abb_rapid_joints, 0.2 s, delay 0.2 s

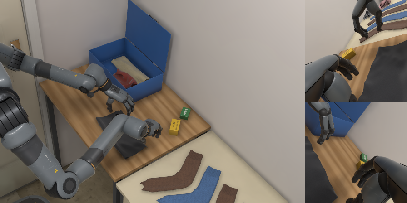R joints 13 31 -23 97 32 -52 2, 612 -208 892, 10 3 -99, 90 43 11, 34, tips 17 21 124, 26 72 125, 6 72 124, -15 72 121. L joints 30 26 -51 90 31 -47 13, 590 -4 878, 7 -7 -100, -73 68 -10, 69, tips 17 -4 124, 27 -90 125, 6 -90 124, -16 -89 121. Torso joints 762. Base. Camera -67 -1134 2242, 42 57 -70, 84 -54 7
T_ROB_R: MoveAbsJ [13.1,31.4,-23.1,96.5,31.8,-52.0,2.1], vmax, fine, tool0;
T_ROB_R: g_MoveTo 34.1;
T_ROB_R: Set_thumb [16.9,21.2,123.6];
T_ROB_R: Set_index [25.8,71.8,124.8];
T_ROB_R: Set_middle [5.6,71.8,124.4];
T_ROB_R: Set_ring [-14.8,72.1,121.3];
T_ROB_L: MoveAbsJ [30.3,26.2,-51.0,89.7,31.1,-46.6,13.1], vmax, fine, tool0;
T_ROB_L: g_MoveTo 69.3;
T_ROB_L: Set_thumb [16.8,-3.9,123.5];
T_ROB_L: Set_index [27.5,-89.5,124.7];
T_ROB_L: Set_middle [5.6,-90.0,124.4];
T_ROB_L: Set_ring [-16.4,-89.4,121.2];
Set_torso [761.6];
Set_base [0.0,0.0,0.0];

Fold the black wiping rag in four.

T_ROB_R: MoveAbsJ [17.0,37.5,-22.8,95.9,47.1,-55.7,-9.8], vmax, fine, tool0;
T_ROB_R: g_MoveTo 34.3;
T_ROB_R: Set_thumb [16.9,21.3,123.6];
T_ROB_R: Set_index [26.0,71.8,124.9];
T_ROB_R: Set_middle [5.6,71.8,124.3];
T_ROB_R: Set_ring [-14.7,71.5,121.4];
T_ROB_L: MoveAbsJ [37.3,28.7,-54.7,89.1,49.8,-47.5,-4.3], vmax, fine, tool0;
T_ROB_L: g_MoveTo 69.8;
T_ROB_L: Set_thumb [16.9,-3.8,123.5];
T_ROB_L: Set_index [27.1,-89.9,124.6];
T_ROB_L: Set_middle [5.6,-90.3,124.4];
T_ROB_L: Set_ring [-16.3,-89.1,121.2];
